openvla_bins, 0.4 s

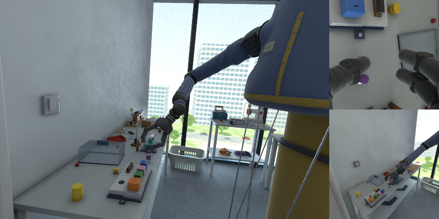R -94 195 898, -67 74 -5, -74 -66 13, 38, tips 0 -31 177, 15 29 178, -15 29 178. Base. Camera 464, 7 -99 -15

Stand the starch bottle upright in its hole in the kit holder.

136 136 144 82 164 119 63 128 128 128 128 128 128 128 128 128 128 128 128
